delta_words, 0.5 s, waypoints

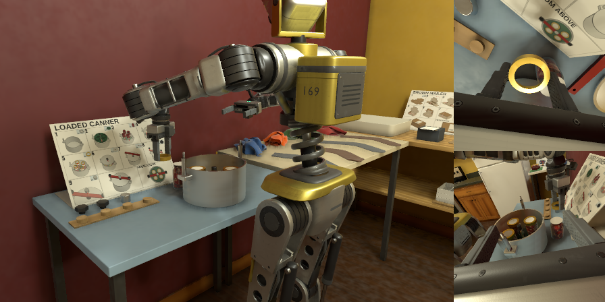R 34 195 1426, -59 13 -80, -81 0 59, 100. L -237 331 1245, 0 100 0, 41 0 91, 59. Base. Camera 469, 0 24 97, 100 0 0

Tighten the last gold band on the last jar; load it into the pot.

R right 0 L right 54 down 2 away 35 ccw 44 close 10 B500500500
